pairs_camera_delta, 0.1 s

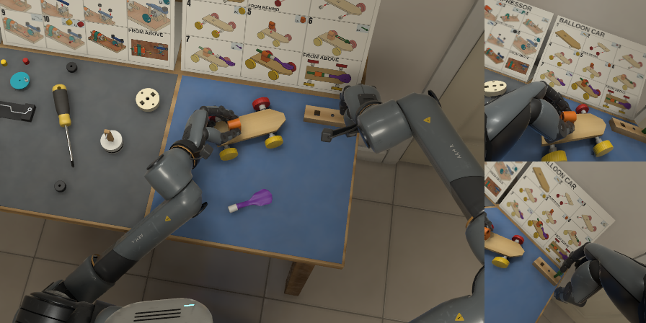R 216 -84 1249, -1 36 93, 0 -93 36, 18, tips 17 23 124, 26 70 125, 6 44 75, -13 40 67. L -22 -80 1354, 77 -3 64, 31 89 -33, 13, tips 17 -30 123, 25 -60 125, 6 -60 124, -14 -43 56. Camera 1289, 0 -36 -93

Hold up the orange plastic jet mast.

R: position x=+0 y=+0 z=+0 grip=+1 thumb thumb_x=+0 thumb_y=+0 thumb_z=+0 index index_x=+0 index_y=+0 index_z=+0 middle middle_x=+0 middle_y=+0 middle_z=+0 ring ring_x=+0 ring_y=+0 ring_z=+0 | L: position x=+0 y=+0 z=+1 rotation rx=-0.1 ry=-0.1 rz=+0.0 grip=-13 thumb thumb_x=+3 thumb_y=-30 thumb_z=-13 index index_x=-1 index_y=+16 index_z=-7 middle middle_x=+0 middle_y=+14 middle_z=-7 ring ring_x=+0 ring_y=+0 ring_z=+0
